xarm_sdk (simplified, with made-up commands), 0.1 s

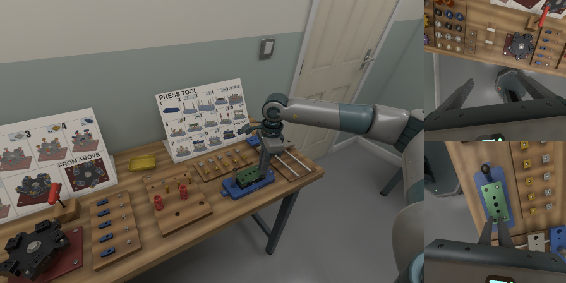R 541 -415 889, 0 0 -100, 95 -31 0, 15. L 391 401 1125, 0 0 -100, 41 -91 0, 128. Base. Camera 134 -34 1420, 73 -31 -61, -39 -92 0
right.set_servo_cartesian([540.6, -415.3, 889.0, -179.9, 0.2, 71.7])
right.set_gripper_position(98)
left.set_servo_cartesian([391.4, 401.1, 1125.4, -179.8, 0.2, 24.2])
left.set_gripper_position(850)
base.move(0.0, 0.0, 0.0)

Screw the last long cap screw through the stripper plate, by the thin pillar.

right.set_servo_cartesian([540.7, -414.7, 897.3, -179.9, 0.1, 103.6])
left.set_servo_cartesian([391.2, 401.2, 1125.5, -179.8, 0.2, 24.2])
